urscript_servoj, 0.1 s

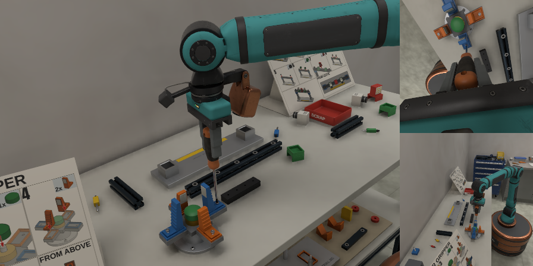R joints -55 8 84 0 87 153, 453 557 216, 0 0 -100, 99 -13 0, 31. Camera -116 944 620, 75 -47 -47, -57 -81 -9
servoj([-0.9581, 0.1415, 1.4739, -0.0007, 1.5250, 2.6632])
rq_move(182)

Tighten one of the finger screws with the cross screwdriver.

servoj([-0.9581, 0.1417, 1.4652, 0.0002, 1.5341, 2.8026])
rq_move(204)
